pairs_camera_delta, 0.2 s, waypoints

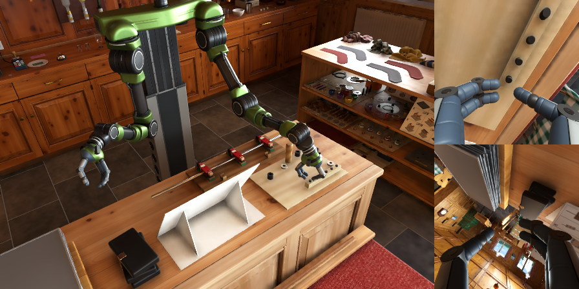R -460 142 1264, 19 91 -35, 64 15 75, 41, tips 0 -30 145, 12 29 147, -12 29 147. L 419 156 1537, 6 81 58, 82 29 -50, 20, tips 0 19 130, 12 -18 130, -12 -18 131. Base. Camera 1967, -6 -81 -58

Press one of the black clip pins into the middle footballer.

R: position x=+0 y=+0 z=+0 thumb thumb_x=+0 thumb_y=+0 thumb_z=+1 index index_x=+0 index_y=+0 index_z=+1 middle middle_x=+0 middle_y=+0 middle_z=+1 | L: position x=+2 y=+7 z=+2 rotation rx=+0.3 ry=+0.5 rz=+0.5 grip=-1 thumb thumb_x=+0 thumb_y=+0 thumb_z=+0 index index_x=+0 index_y=+0 index_z=+0 middle middle_x=+0 middle_y=+0 middle_z=+0 | base forward=+0 left=+0 turn_left=+0.0
